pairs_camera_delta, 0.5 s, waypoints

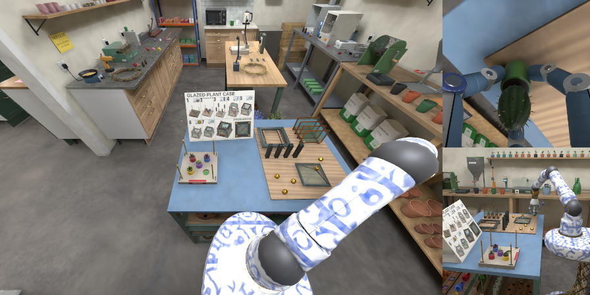R 648 198 714, 5 64 77, -52 -64 57, 29, tips 0 -23 146, 20 11 146, -19 11 146. Base. Head 0 49. Camera 1605, 0 -66 -75

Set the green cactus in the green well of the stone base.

position x=-39 y=-29 z=-25 rotation rx=+0.1 ry=-2.3 rz=-2.8 grip=-15 thumb thumb_x=+0 thumb_y=+8 thumb_z=-3 index index_x=-9 index_y=-4 index_z=-3 middle middle_x=+8 middle_y=-5 middle_z=-4 | base forward=+0 left=+0 turn_left=+0.0 | head pan=-0.1 tilt=+0.0
